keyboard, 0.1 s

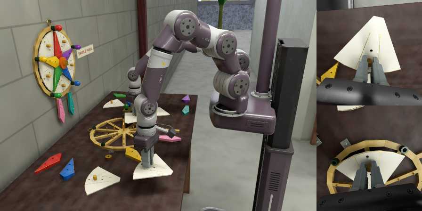R -134 576 1317, 0 100 0, 87 0 -49, 13. L -48 539 789, -1 100 0, -44 0 -90, 13. Base. Camera 642, -1 37 93, 100 2 0

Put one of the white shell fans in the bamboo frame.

R> a1 f6 x3 L> x3
